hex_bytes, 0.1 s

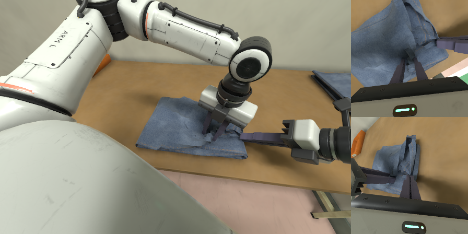R 235 338 212, -47 71 53, 78 61 -13, 2. L 123 345 233, -4 100 6, 79 7 -61, 31. Base. Head 35 48. Camera 1184, 0 74 67, 100 0 0

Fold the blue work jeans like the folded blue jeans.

800800800800800800FFD8008008008048007F2C39800800800800800
